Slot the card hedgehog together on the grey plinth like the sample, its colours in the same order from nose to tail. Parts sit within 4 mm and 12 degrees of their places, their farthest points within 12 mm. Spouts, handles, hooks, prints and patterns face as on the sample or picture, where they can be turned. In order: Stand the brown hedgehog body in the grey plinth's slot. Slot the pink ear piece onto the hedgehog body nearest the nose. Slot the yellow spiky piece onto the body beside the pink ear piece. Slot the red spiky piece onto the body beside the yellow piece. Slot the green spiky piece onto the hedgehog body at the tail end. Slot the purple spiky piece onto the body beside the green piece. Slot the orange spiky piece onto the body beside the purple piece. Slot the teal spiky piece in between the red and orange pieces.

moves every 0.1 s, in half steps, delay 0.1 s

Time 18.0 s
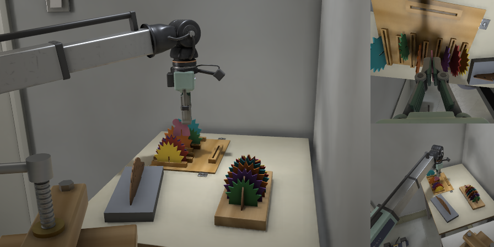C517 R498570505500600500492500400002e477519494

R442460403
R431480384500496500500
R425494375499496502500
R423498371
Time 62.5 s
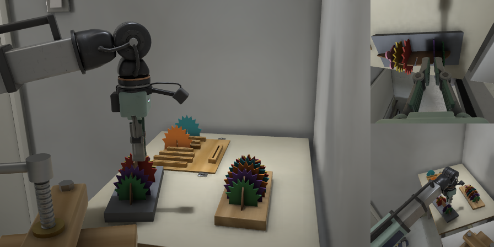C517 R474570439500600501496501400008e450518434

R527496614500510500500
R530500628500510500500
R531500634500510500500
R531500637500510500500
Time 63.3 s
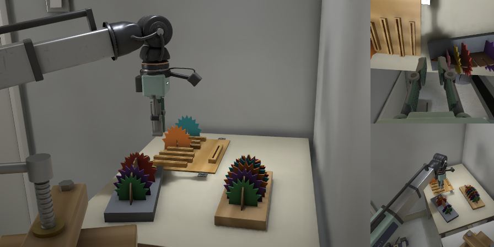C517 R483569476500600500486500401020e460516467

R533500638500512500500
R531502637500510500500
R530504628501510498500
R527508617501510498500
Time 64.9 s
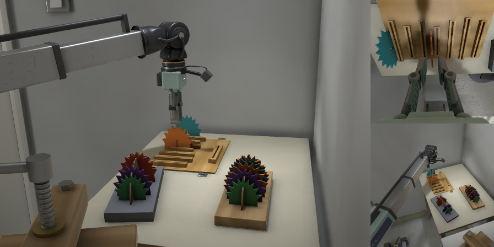C517 R491574516500600500475500403020e470520503

R500528500
R500522500
hold
hold
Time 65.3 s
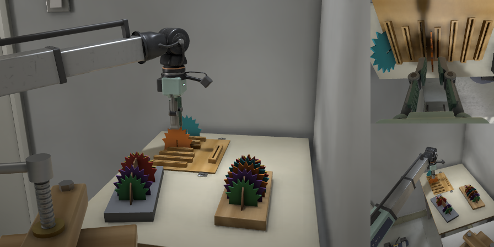C517 R491578516500600500475500403020e470523503

hold
R500502500500502500480
hold
hold
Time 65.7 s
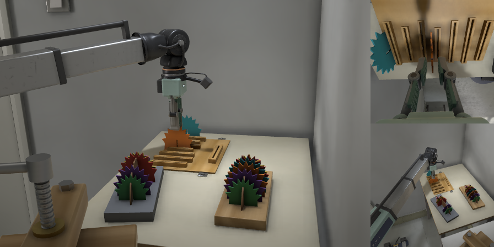C517 R491579516500600500475500403019e470524503

hold
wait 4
R500494500
R500484500
R500460500
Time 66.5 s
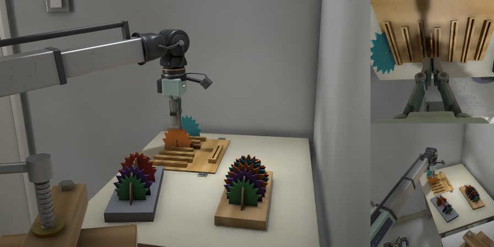C517 R491579516500600500474500403002e470524503

R499436497
R496408485500498500500
R491390467500496500500
R480394436500494500500
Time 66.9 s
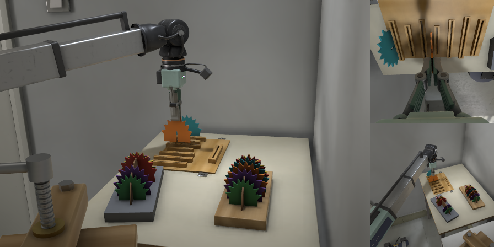C517 R491570515500600500474500403002e470517502

R472408409499492502500
R464436385499490502500
R460462372500488500500
R457482367500488500500
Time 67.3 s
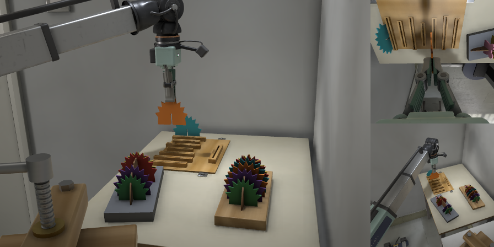C517 R488555503500600500478500402002e466504491

R458494366500488500500
R459498364500488500500
R459500364500488500500
R457500363500488500500
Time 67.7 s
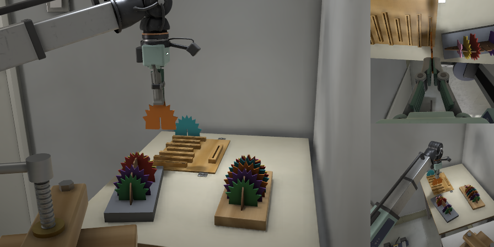C517 R481553482500600500485500401002e459502472

R457502363497488501500
R458502366497488501500
R459502371497488501500
R465502387500490500500
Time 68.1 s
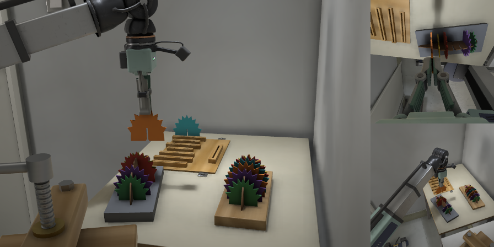C517 R475553461500600500491500400002e452503453

R472506409500492500500
R482514440
R489522466
R496522485
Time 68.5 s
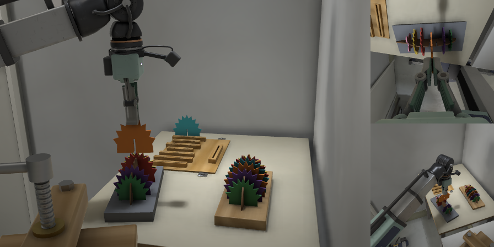C517 R470554445500600500496500400002e447504439

R499518494
R500512500
hold
hold
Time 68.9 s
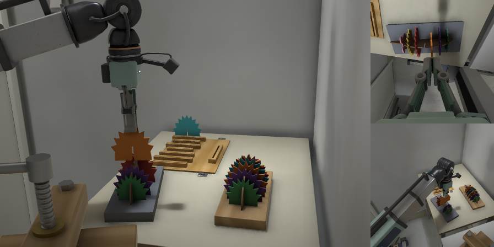C517 R470557443500600500496500400002e446506437

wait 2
R500502500
R500508500
R500520500
R498534499
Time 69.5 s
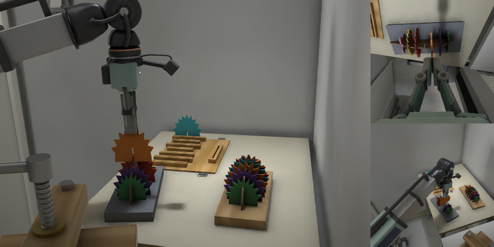C517 R470558443500600500496500400002e446507437

R498548499
R500556500498500499500
R500564500
R500564500
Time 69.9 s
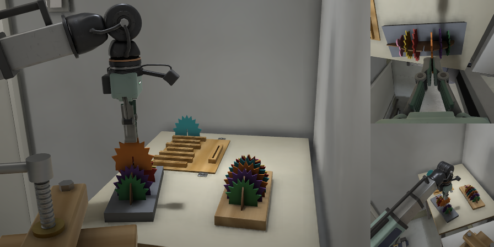C517 R470564443500600500496500400002e446512437

R500556500
R500546500
R500538500
R501532498
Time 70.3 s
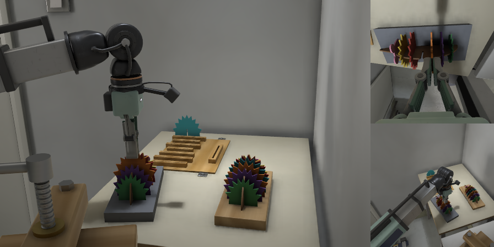C517 R470572443500600499496499400002e446519437

R501526498
R500520500
R500520500
R500518500
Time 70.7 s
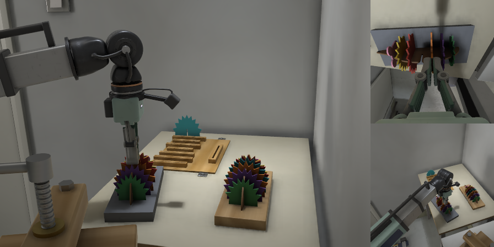C517 R470575443501600500496500400002e446522437

R500512500
R500504500
R500500500
R500494500
hold
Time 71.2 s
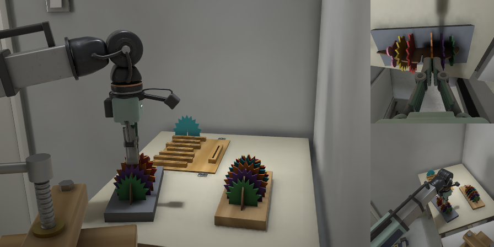C517 R470575443501600499496499400002e446521437

hold
hold
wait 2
R500502500
R500504500500500500510
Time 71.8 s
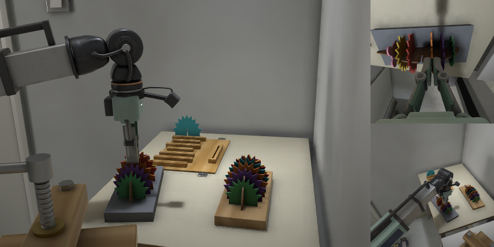C517 R470574443500600499496499400002e446521437

R500504500500500500503
hold
hold
hold
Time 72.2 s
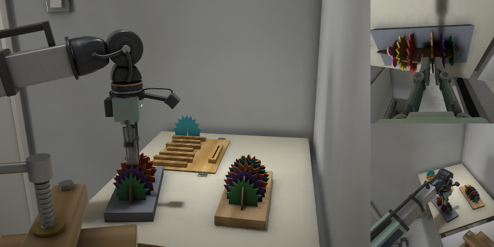C517 R470574443500600499496499400008e446521437

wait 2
R500494500
R500486500
R502474501
R502466504
R507470522
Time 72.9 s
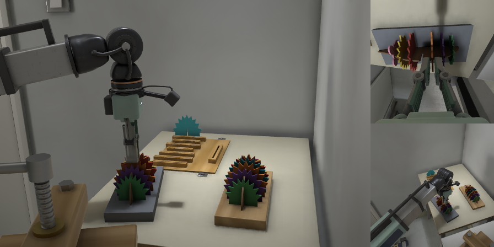C517 R470573443500600499496499400008e446520437

R513480542500502500500
R524490576500504500500
R532496603502506501512
R541498626502506501500
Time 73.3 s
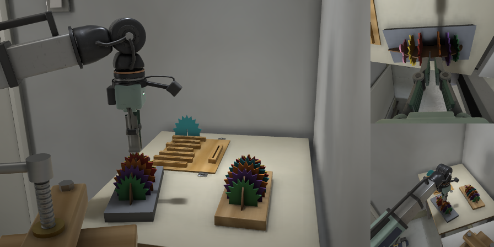C517 R471569448501600499496499400008e447516442

R543500637502506501500
R544500643500508500500
R545500645500508500500
R545500645500508500500
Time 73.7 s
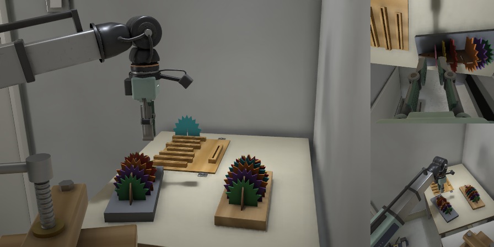C517 R478569469500600499492499400020e455516460

R545500645500508500500
R545502645502508501500
R545502645
R545500645503506499500
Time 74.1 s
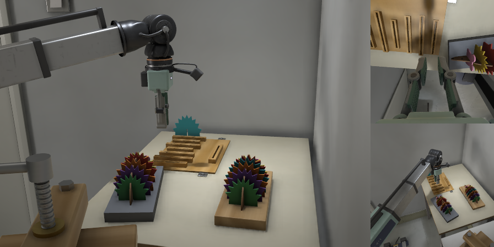C517 R484569492500600499488499401020e463516481

R545500645501506498500
R544500643501508498500
R544500643500508500500
R543502637502508501500
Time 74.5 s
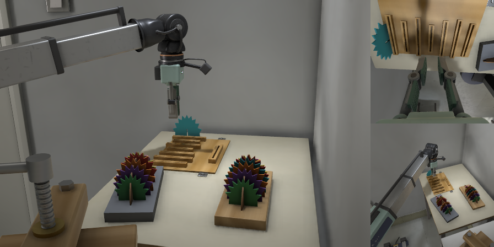C517 R491569514500600499484499401020e470515502

R540506628502508501500
R532516603
R523524573
R513526542
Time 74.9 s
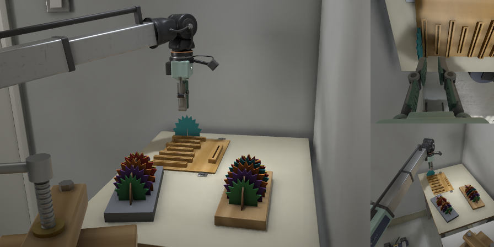C517 R497570535499600500480500402020e477516521

R505522521
hold
hold
R500502500
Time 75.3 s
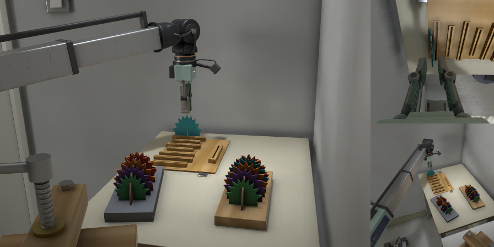C517 R499573540499600500480500402020e479519525

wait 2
R500504500
R500510500
R500520500
R500528500
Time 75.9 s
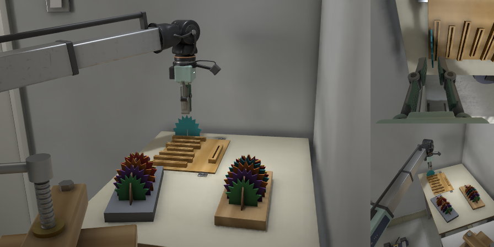C517 R499574540499600500480500402020e479520525

R500526500
R500522500
hold
hold
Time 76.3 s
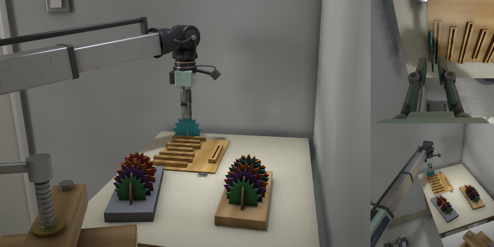C517 R499578540499600500480500402020e479523525

hold
R500500500500500500480
hold
hold
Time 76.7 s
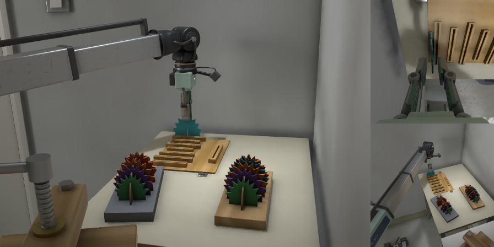C517 R499579540499600500480500402020e479524525

hold
hold
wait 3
R500494500
R498484499
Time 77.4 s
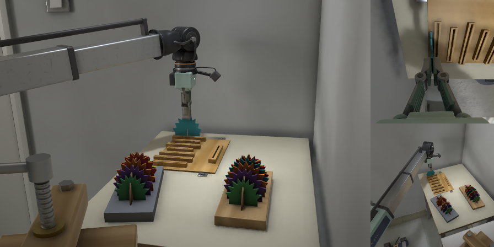C517 R499579540499600500480500402002e479524525

R498456499
R499428494
R493398478
R486384457500498500500
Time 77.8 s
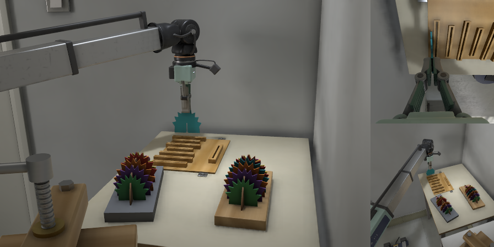C517 R498572540499600500480500402002e479519525

R475392423500496500500
R465412395500494500500
R458444373500492500500
R455470362498492499500
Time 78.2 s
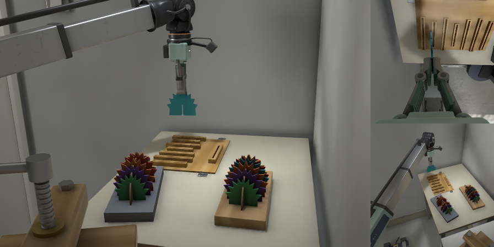C517 R495555528500600500482500402002e476504516

R453488358498492499500
R452496357498492499500
R452500357500492500500
R453500355499492502500
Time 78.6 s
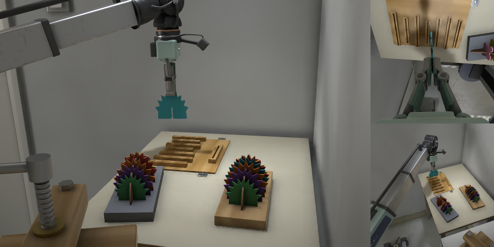C517 R488553506500600500486500401002e468501496

R453500355499492502500
R453500355500492500500
R453500355500492500500
R452500357498492499500
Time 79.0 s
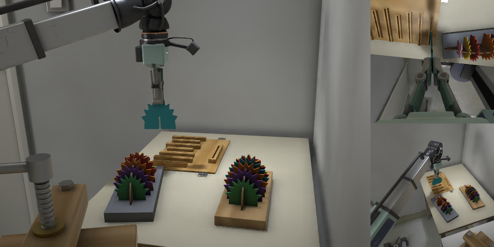C517 R481553483500600501491501400002e460502475

R453500358
R454500361498494499500
R459502374500494500500
R465506395500494500500
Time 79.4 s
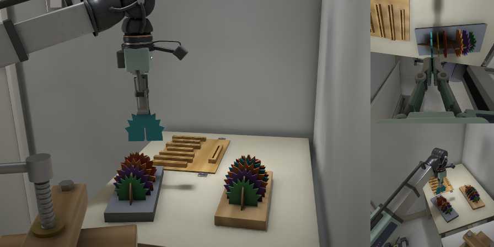C517 R474553460500600500494500400002e452502455

R476514428
R486522457
R495524479
R498520492
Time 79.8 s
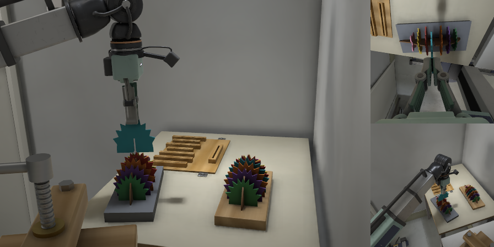C517 R470555449500600500496500400002e447504442

hold
R500506500
hold
hold
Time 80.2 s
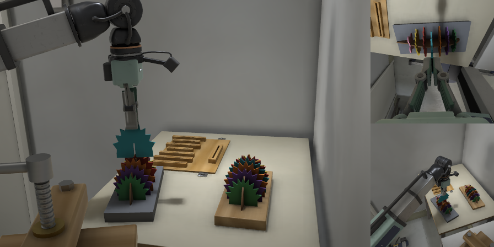C517 R470557448500600500496500400002e446506441

hold
R500500500500498500500
R500502500501498503500
R502506501501496503500
R502512501502496504500
R502524501
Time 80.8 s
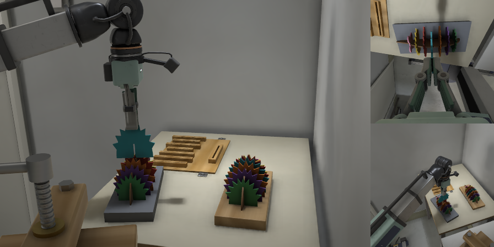C517 R470557448500600500497500400002e447506441

R500538500
R500550500
R500560500
R500564500
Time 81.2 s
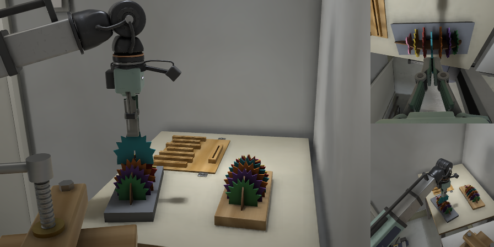C517 R470562448499600501499501400002e448510441

R500562500
R500552500
R500542500
R500534500
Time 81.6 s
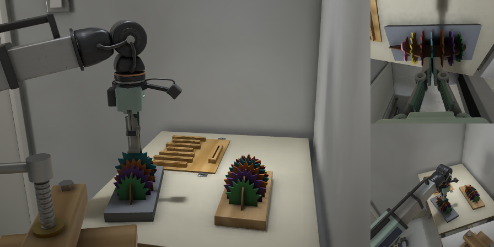C517 R470571448499600501499501400002e447518441

R500528500
R500524500
R500522500
hold
